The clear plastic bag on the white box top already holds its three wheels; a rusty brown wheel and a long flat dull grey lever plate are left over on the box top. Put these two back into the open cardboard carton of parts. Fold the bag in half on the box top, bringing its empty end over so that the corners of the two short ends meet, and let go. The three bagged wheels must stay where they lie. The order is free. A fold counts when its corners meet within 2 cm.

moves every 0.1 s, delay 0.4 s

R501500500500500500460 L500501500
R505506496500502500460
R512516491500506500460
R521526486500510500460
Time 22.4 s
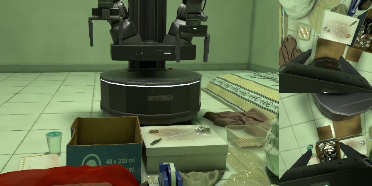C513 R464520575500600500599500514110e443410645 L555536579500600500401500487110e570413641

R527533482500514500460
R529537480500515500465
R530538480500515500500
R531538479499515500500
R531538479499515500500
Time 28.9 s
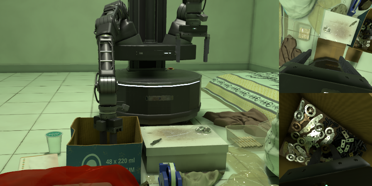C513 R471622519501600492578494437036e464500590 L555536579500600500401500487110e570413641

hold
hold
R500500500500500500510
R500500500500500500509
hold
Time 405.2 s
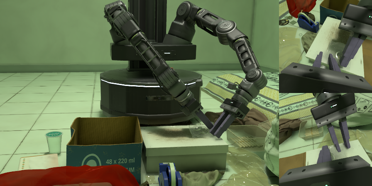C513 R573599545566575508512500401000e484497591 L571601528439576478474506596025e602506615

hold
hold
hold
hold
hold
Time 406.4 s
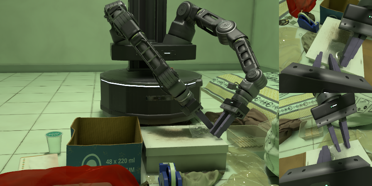C513 R573599545566575508512500401000e484497591 L571601528439576478474506596025e602506615

hold
hold
hold
hold
hold
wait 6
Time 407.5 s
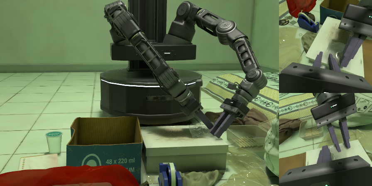C513 R573599545566575508512500401000e484497591 L571601528439576478474506596025e602506615

hold
hold
hold
hold
hold
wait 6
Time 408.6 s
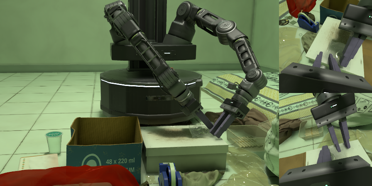C513 R573599545566575508512500401000e484497591 L571601528439576478474506596025e602506615

hold
hold
hold
hold
hold
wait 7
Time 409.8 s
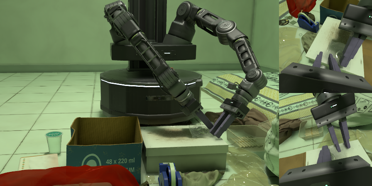C513 R573599545566575508512500401000e484497591 L571601528439576478474506596025e602506615

hold
hold
hold
hold
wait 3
R502498501500500506500
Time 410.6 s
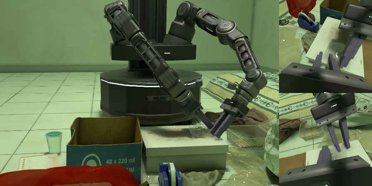C513 R573599545566575508512500401000e484497591 L571601528439576478474506596025e602506615

R505496502499500512500
R507498502498499515500
R506501502498500516500
R505504502499500514500
R504506501499500510500
R502508500499500506500
R501508500499500503500
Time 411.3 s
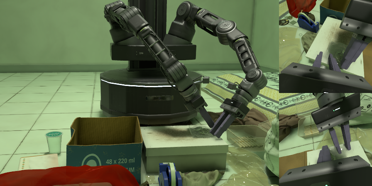C513 R574598546555583507513500401000e492491592 L571601528439576478474506596025e602506615

R500507500
R500506500
hold
hold
hold
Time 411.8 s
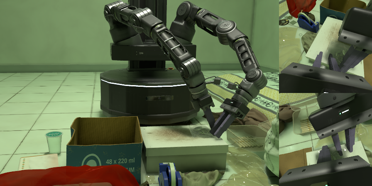C513 R576601546541591505512500401000e503493597 L571601528439576478474507596025e602506615

hold
hold
hold
hold
hold
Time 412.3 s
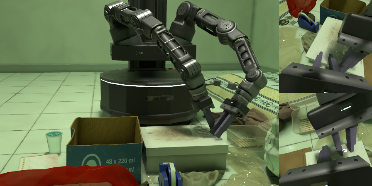C513 R576602546541591505512500401000e503494598 L571601528439576478474507596025e602506615

hold
hold
hold
hold
hold
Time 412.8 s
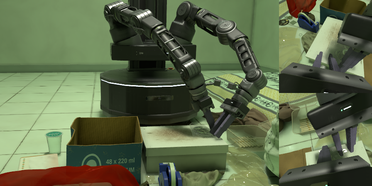C513 R576602546541591505512500401000e503494598 L571601528439576478474507596025e602506615

hold
hold
hold
hold
hold
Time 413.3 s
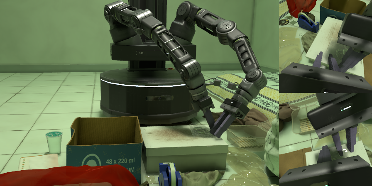C513 R576602546541591505512500401000e503494598 L571601528439576478474507596025e602506615

hold
hold
hold
hold
hold
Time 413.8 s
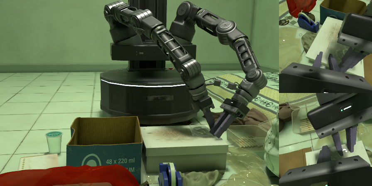C513 R576602546541591505512500401000e503494598 L571601528439576478474507596025e602506615

hold
hold
hold
hold
hold
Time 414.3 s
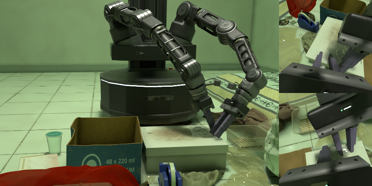C513 R576602546541591505512500401000e503494598 L571601528439576478474507596025e602506615

hold
hold
hold
hold
hold
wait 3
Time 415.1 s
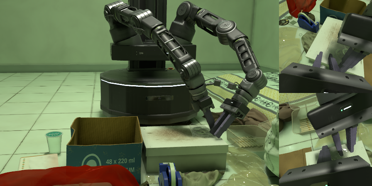C513 R576602546541591505512500401000e503494598 L571601528439576478474507596025e602506615

hold
hold
hold
hold
hold
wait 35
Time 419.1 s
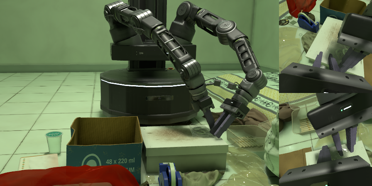C513 R576602546541591505512500401000e503494598 L571601528439576478474507596025e602506615

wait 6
R500501501
R501501503
R501501504
R501501505
R501501505
R501501506
R501501506
R500501505
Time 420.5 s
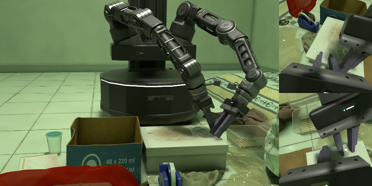C513 R576602547541591505512500401000e503493597 L571601528439576478474507596025e602506615

R500501504
R500501503
hold
hold
hold
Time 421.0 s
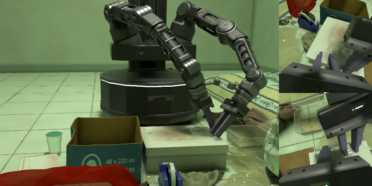C513 R576602550541591505512500401000e503490597 L571601528439576478474507596025e602506615

hold
hold
hold
hold
hold
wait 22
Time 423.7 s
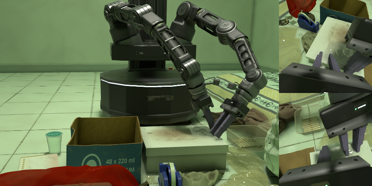C513 R576602551541591505512500401000e503489597 L571601528439576478474507596025e602506615

hold
hold
hold
hold
hold
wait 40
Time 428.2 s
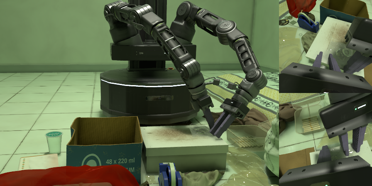C513 R576602551541591505512500401000e503489597 L571601528439576478474507596025e602506615

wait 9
R500495497
R499491493
R498492487 L500503500
R498498485
R499505489
R500509496
R500508499
